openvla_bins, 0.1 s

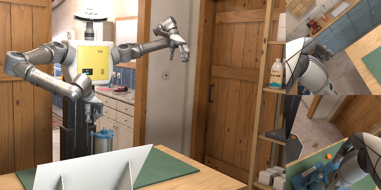R -249 133 1517, -3 99 16, 46 -13 88, 10, tips 17 32 122, 18 70 123, 7 47 78, -11 44 69. L 197 -210 1769, -4 99 16, -56 -16 81, 104, tips 9 10 133, 25 -112 135, 7 -113 135, -11 -113 131. Base. Camera 626, 4 -99 -16

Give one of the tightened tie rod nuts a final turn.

136 124 133 130 90 121 27 128 128 128 128 128 128 128 128 128 128 128 128 128 128 128 128 128 128 255 128 128 128 128 128 128 128 128 128 128 128 128 128 128 128
